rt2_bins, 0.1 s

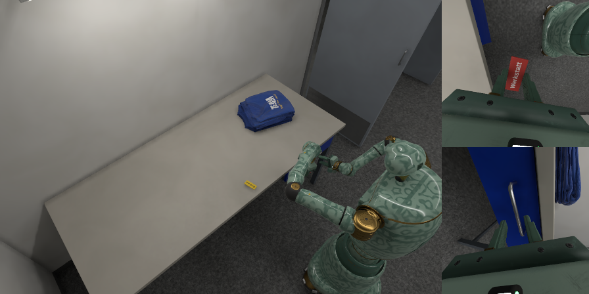R 527 -258 734, 91 -4 -42, 42 -2 91, 36. L 488 37 923, -1 0 -100, -95 33 0, 31. Base. Camera 74 1013 2342, 48 -41 -77, -67 -74 -3

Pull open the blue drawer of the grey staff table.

0 129 128 128 128 128 128 172 128 128 128 128 128 128 191 128 128 128
